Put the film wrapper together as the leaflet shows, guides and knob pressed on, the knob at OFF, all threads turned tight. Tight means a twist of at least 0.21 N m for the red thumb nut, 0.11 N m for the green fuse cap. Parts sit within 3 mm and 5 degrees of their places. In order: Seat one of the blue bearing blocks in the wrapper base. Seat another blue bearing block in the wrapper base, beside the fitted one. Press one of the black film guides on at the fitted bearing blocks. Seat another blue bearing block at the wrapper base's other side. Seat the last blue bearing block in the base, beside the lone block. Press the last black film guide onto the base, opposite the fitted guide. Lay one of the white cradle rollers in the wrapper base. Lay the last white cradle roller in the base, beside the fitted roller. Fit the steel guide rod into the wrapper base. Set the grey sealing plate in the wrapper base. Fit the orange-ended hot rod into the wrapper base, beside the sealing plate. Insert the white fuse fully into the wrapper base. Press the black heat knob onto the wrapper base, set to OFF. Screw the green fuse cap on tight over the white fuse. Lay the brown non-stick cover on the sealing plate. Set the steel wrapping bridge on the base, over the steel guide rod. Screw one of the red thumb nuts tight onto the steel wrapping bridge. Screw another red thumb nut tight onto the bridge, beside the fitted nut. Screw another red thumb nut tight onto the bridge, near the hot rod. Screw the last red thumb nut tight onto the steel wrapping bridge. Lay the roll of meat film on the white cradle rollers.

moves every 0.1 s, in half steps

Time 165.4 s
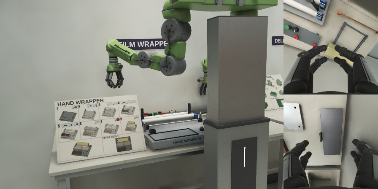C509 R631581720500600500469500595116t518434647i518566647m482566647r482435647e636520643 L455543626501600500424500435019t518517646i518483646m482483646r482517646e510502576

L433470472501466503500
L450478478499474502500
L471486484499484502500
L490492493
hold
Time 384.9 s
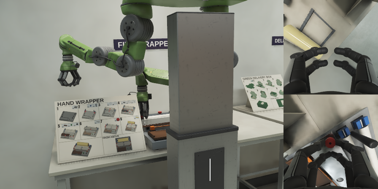C509 R501586585500600500521500598020t519481646i518517646m482505645r482495645e572528556 L396539591500600500440500420014t518515631i518485631m482485630r482515631e456497547

hold
hold
hold
R503506499
R503512499
R503510499
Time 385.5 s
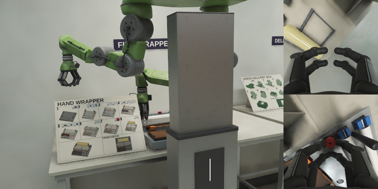C509 R501588585500600500521499598020t519481646i518517646m482505645r482495645e572529556 L396539591500600500440500420014t518515631i518485631m482485630r482515631e456497547

R503502499499502502500
R501502496499520502500e501496498
R501502492500544500500
R498502489502572501500
R494502485502594501500
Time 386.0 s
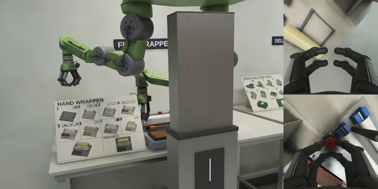C509 R500588584499600501549500587020t519481645i518517646m482505645r482495645e573529555 L396538591500600500440500420014t518515631i518485631m482485630r482515631e456497547

R492502487500604500500
R489502490498606499500
R488500492500606500500
R487500494500606500500
R486502497500606500500
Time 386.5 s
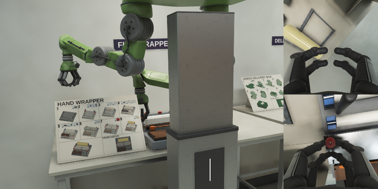C509 R497588581500600501600500510020t519481645i518517646m482505645r482495645e570532556 L396539591500600500440500420014t518515631i518485631m482485630r482515631e456497547

R485502501500604500500
R486502504500604500500
R487500506499604502500
R490502509499606502500
R492502512500606500500
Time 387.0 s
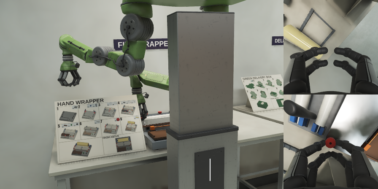C509 R493588582501600500572500431020t519482645i518518646m482505645r482495645e565535557 L396538591500600500440500420014t518515631i518485631m482485630r482515631e456497547

R494500513500604500500
R497500514499604502500
R501502515499606502500
R503502516500606500500
R506502515500604500500t499520492i501468485r500529482
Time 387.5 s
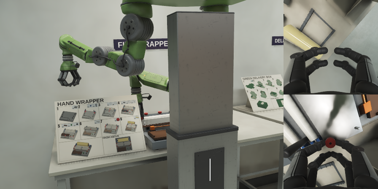C509 R492589587501600499474499403020t519482645i518518646m482505645r482495645e563537559 L396538591500600500440500420014t518515631i518485631m482485630r482515631e456497547

R508502513502604501500i501469485
R513502513502606501500i501469485
R513502511499606502500
R516502508499606502500
R517502506500604500500
